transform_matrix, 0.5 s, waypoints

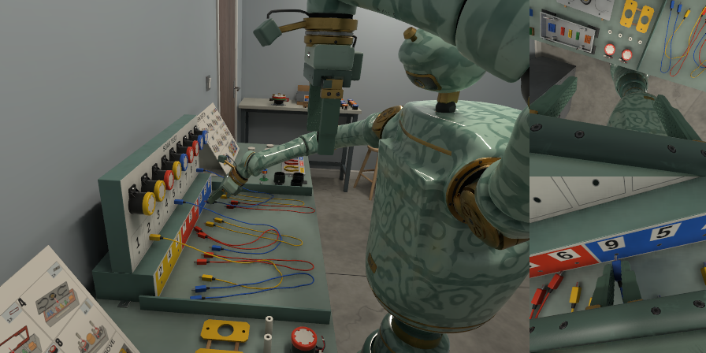R 604 -431 60, 71 -5 -71, -7 -100 0, 12. L 348 220 491, 0 0 -100, 0 -100 0, 110. Base. Camera 431 711 620, -1 -93 -38, -100 0 4
right matrix: 0.705 -0.069 0.706 0.604 -0.048 -0.998 -0.050 -0.431 0.708 0.002 -0.706 0.060; gripper: 0.012
left matrix: 1.000 0.004 0.000 0.348 0.004 -1.000 -0.002 0.220 0.000 0.002 -1.000 0.491; gripper: 0.110
base: 0.000 0.000 0.000

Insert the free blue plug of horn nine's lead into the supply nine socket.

right matrix: 0.700 -0.069 0.711 0.613 -0.045 -0.998 -0.053 -0.430 0.713 0.005 -0.701 0.039; gripper: 0.000
